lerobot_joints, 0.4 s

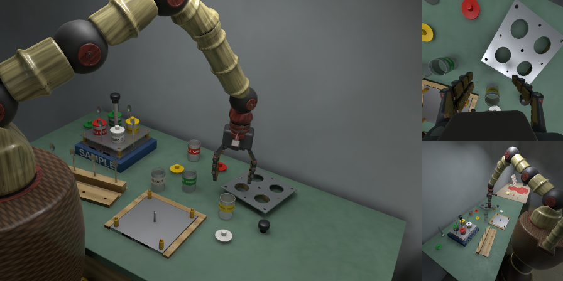R joints 17 66 -15 95 1 35 -50, 677 -200 101, -1 1 -100, 53 -85 -1, 98. Torso joints 385. Base. Camera -297 -838 896, 69 52 -50, 64 -77 8
{"j1.pos": 17.4, "j2.pos": 65.8, "j3.pos": -15.4, "j4.pos": 94.8, "j5.pos": 0.6, "j6.pos": 35.0, "j7.pos": -49.7, "grip.pos": 74, "t1.pos": 384.8, "forward.pos": 0.0, "left.pos": 0.0, "turn_left.pos": 0.0}

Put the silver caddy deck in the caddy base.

{"j1.pos": 18.2, "j2.pos": 76.8, "j3.pos": -17.0, "j4.pos": 74.7, "j5.pos": 0.5, "j6.pos": 44.9, "j7.pos": -58.7, "grip.pos": 74, "t1.pos": 384.8, "forward.pos": 0.1, "left.pos": 0.1, "turn_left.pos": 0.0}
